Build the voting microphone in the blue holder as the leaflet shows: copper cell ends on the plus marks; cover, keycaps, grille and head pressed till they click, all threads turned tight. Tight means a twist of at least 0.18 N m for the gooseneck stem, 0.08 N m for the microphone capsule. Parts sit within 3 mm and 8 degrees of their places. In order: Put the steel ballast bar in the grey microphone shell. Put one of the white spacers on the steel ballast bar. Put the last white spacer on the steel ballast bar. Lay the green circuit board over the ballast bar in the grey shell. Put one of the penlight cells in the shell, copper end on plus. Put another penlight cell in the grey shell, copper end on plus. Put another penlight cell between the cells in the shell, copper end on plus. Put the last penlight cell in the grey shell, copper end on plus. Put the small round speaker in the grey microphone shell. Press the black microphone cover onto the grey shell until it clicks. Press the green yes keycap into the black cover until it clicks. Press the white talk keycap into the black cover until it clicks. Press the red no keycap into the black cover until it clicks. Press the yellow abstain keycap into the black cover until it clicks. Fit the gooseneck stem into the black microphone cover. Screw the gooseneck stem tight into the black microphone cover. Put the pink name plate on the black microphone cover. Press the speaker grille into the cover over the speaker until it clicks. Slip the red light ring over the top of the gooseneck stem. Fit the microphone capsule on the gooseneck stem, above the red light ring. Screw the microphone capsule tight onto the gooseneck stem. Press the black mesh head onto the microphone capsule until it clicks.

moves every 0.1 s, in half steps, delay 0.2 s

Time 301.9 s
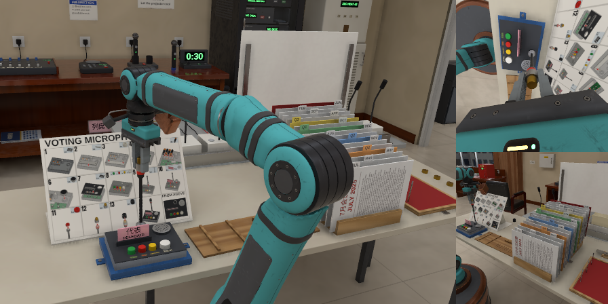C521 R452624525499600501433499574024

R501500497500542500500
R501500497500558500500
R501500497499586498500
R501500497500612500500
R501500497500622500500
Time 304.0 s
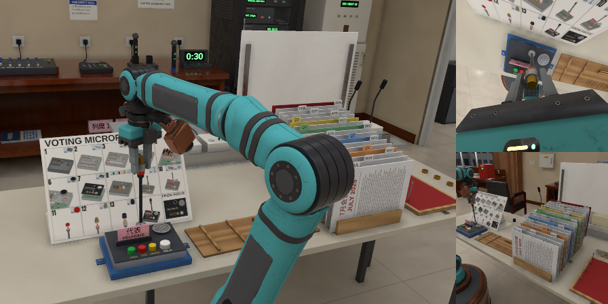C521 R452624525500600501557499582033

R502498499500376500500
R501498497500374500500
R499498498500374500500
R499498498501374502500
R499498498501376502500
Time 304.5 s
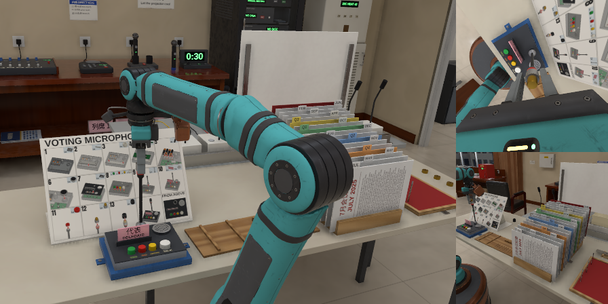C521 R452624525500600500480500598033

R501498497501376502500
R501498497500376500500
R501498497500374500500
R499498498500374500500
R499498498501376502500
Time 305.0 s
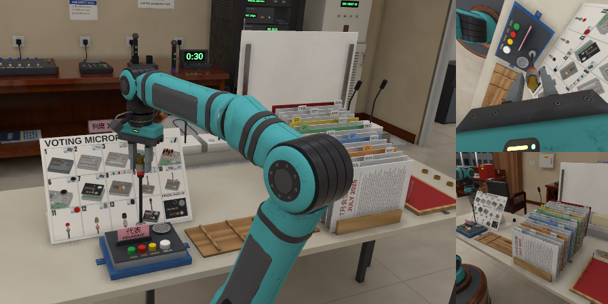C521 R452624525500600500404500527033

R500498500501376502500
R502498499500376500500
R501498497500374500500
R499498498500374500500
R499498498498374501500
